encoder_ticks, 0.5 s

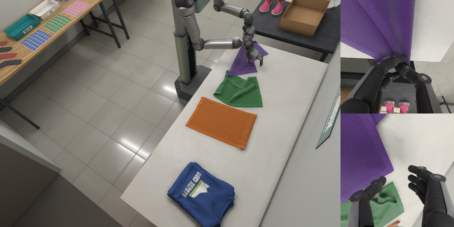R joints 15 6 -22 89 -16 -74 18, 617 -95 879, 44 7 -89, 83 34 44, 49, tips 0 -35 145, 23 33 147, 0 32 147, -23 33 147. L joints -1 7 -15 107 -30 -105 39, 436 196 860, 7 23 -97, -99 9 -6, 1, tips 0 7 143, 23 12 141, 0 -12 149, -23 3 143. Torso joints 869. Base. Camera 897 -1441 2266, -39 38 -84, 83 54 -14
2215,2111,1803,3062,1866,1205,2252,49,0,-35,145,23,33,147,0,32,147,-23,33,147,2035,2133,1881,3265,1709,853,2494,1,0,7,143,23,12,141,0,-12,149,-23,3,143,869,0,0,2048

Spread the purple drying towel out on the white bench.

2216,2111,1803,3061,1867,1204,2252,50,0,-35,145,23,34,147,0,33,146,-23,33,147,2034,2132,1881,3266,1709,852,2494,0,0,-11,132,23,12,140,0,8,141,-23,6,141,869,0,0,2048
